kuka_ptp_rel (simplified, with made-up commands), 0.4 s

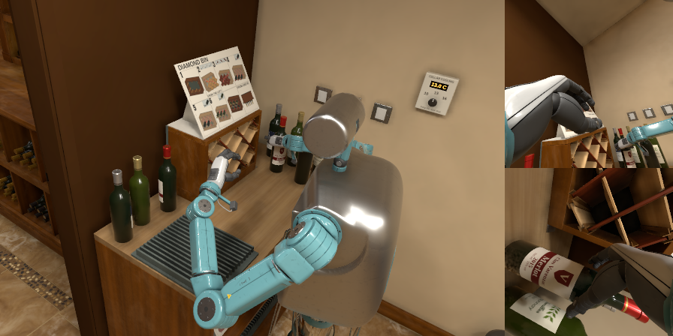R joints -23 65 19 96 -1 -42 5, 414 -714 171, 9 -89 -44, 99 11 0, 96, tips 15 -8 124, 21 102 125, 4 102 125. L joints 41 23 -40 114 118 -31 -33, 375 -67 394, -21 -94 -27, -36 33 -87, 29, tips 15 -25 125, 21 -69 126, 4 -69 125. Torso joints 359. Base. Camera -20 944 1053, 27 -81 -52, -92 -37 10

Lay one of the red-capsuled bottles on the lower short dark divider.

R: PTP_REL {A1 4.99, A2 0.66, A3 -5.00, A4 -8.91, A5 -1.95, A6 6.70, A7 1.73}
R: GRIP(95.9)
L: PTP_REL {A1 0.07, A2 0.08, A3 -0.01, A4 0.12, A5 -0.03, A6 0.08, A7 0.14}
L: GRIP(29.5)
